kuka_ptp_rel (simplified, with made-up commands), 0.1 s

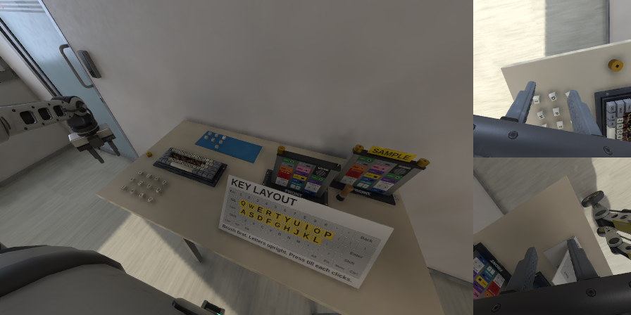R joints 109 94 -100 127 -86 98 -36, 300 -379 261, 0 0 -100, -94 35 0, 44. L joints 77 78 -97 53 -80 72 37, 371 646 117, 0 1 -100, 88 -47 0, 47. Torso joints 478. Base. Head 19 45. Camera 117 27 554, 67 23 -71, 33 -94 0

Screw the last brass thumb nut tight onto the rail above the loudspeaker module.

R: PTP_REL {A1 -0.20, A2 -0.64, A3 -0.23, A4 -0.67, A5 -0.04, A6 -0.25, A7 -0.06}
L: PTP_REL {A1 -0.13, A2 -0.78, A3 -0.04, A4 -1.01, A5 0.13, A6 0.13, A7 -0.23}
SET_base({forward 8.8, left 0.0, turn_left -0.30})
